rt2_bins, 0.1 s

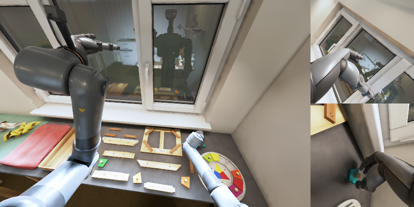R 567 -346 46, -10 -56 -82, 98 -19 1, 33, tips 16 22 124, 26 72 124, 6 70 125, -13 40 67. L 544 183 705, 85 -52 -8, -52 -85 -10, 96, tips 17 13 122, 29 -106 123, 6 -107 125, -18 -107 121. Base. Camera 136 0 770, 78 1 -63, 1 -100 0

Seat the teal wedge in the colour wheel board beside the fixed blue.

0 128 128 127 128 128 128 189 128 129 128 128 127 128 128 127 128 128 128 128 128 128 128 128 128 128 0 128 128 128 128 128 128 128 128 128 128 128 128 128 128 128
